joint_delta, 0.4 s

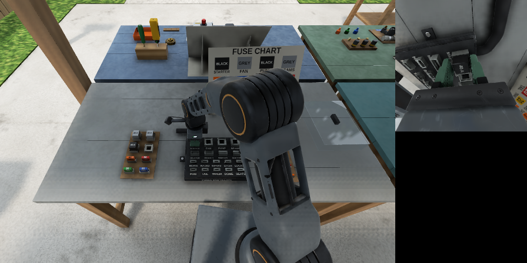R joints -33 34 106 0 39 -65, 436 247 65, 1 1 -100, 99 14 1, 38. Torso joints 534. Base. Head 8 54. Camera 13 177 703, 58 8 -81, 14 -99 0

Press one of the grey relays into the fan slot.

R491482485500533510500 B500500500 E500500
